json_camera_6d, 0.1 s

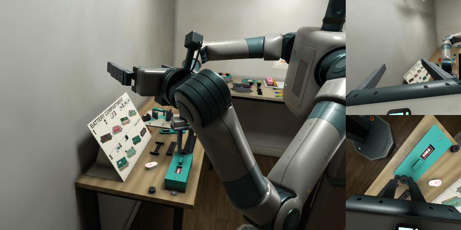R 52 162 1143, -4 90 43, -94 10 -32, 37. L -80 -111 604, -49 -33 81, 86 -5 50, 128. Camera 1556, 4 -90 -42
{"right": {"position": [0.052, 0.162, 1.143], "rotation": [0.331, 0.416, -0.847, -0.943, 0.103, -0.317], "gripper": 0.037}, "left": {"position": [-0.080, -0.111, 0.604], "rotation": [0.122, -0.944, -0.306, 0.863, -0.052, 0.502], "gripper": 0.128}}

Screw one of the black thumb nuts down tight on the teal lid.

{"right": {"position": [0.052, 0.162, 1.143], "rotation": [0.827, 0.272, -0.492, -0.561, 0.330, -0.760], "gripper": 0.037}, "left": {"position": [-0.080, -0.111, 0.604], "rotation": [0.123, -0.944, -0.305, 0.863, -0.050, 0.503], "gripper": 0.128}}
